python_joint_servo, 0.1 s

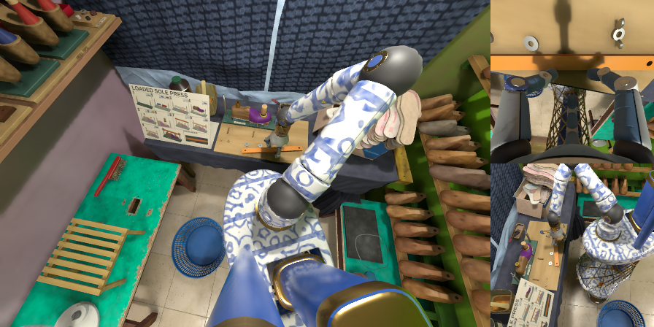R joints 61 46 42 133 107 -31 -6, 361 -126 817, 0 0 -100, -67 -74 0, 52, tips 0 -34 147, 30 17 147, -29 17 146. Torso joints 569. Base. Head -15 66. Camera -2 135 1570, 39 -10 -91, -26 -97 0
arm.servo_j([1.062, 0.809, 0.739, 2.315, 1.867, -0.533, -0.107])
arm.gripper.move(0.052)
arm.move_thumb(0.000, -0.034, 0.147)
arm.move_index(0.030, 0.017, 0.147)
arm.move_middle(-0.029, 0.017, 0.146)
torso.move(0.569)
base.move(0.000, 0.000, 0.000)
head.move(-0.261, 1.153)

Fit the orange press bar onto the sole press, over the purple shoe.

arm.servo_j([1.064, 0.808, 0.739, 2.317, 1.866, -0.530, -0.106])
base.move(0.019, 0.000, 0.001)
head.move(-0.261, 1.151)
